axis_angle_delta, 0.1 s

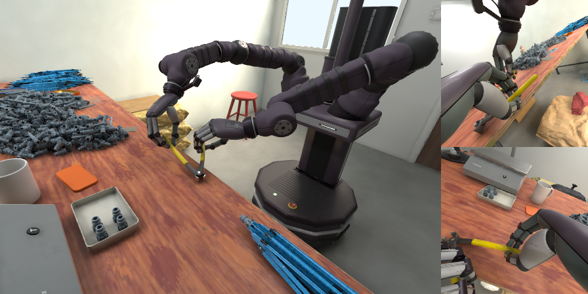R 860 -74 62, 3 31 -95, 100 -3 2, 3, tips 16 32 139, 21 51 141, 4 49 141, -12 44 135, -27 47 120. L 763 -16 38, 29 -48 -83, -67 52 -53, 0, tips 16 -46 136, 21 -61 141, 4 -60 141, -13 -62 136, -27 -62 120. Camera 1142 476 391, -58 -65 -49, -76 65 3

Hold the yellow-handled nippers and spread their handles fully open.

right position: 0.4 -0.6 0.0; rotation: -0.29 -0.94 -0.19 0.5; gripper: 0.0; thumb: 0.1 2.1 -0.8; index: -0.1 -1.1 -0.5; middle: 0.0 -0.3 -0.2; ring: 0.0 0.0 0.0; little: 0.0 0.0 0.0
left position: -0.2 0.6 -0.1; rotation: -0.08 -0.09 -0.99 1.8; thumb: 0.1 -0.9 -0.4; index: -0.1 1.2 -0.4; middle: 0.0 0.5 -0.2; ring: 0.1 0.4 -0.2
